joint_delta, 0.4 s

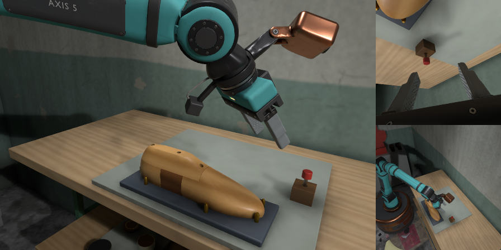R joints 17 11 88 20 48 -34, 869 -190 988, 59 8 -80, -13 99 1, 63. Base. Camera 616 -585 1156, 23 92 -33, 97 -23 3

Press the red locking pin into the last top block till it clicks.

R466507493309425823500 B500500500
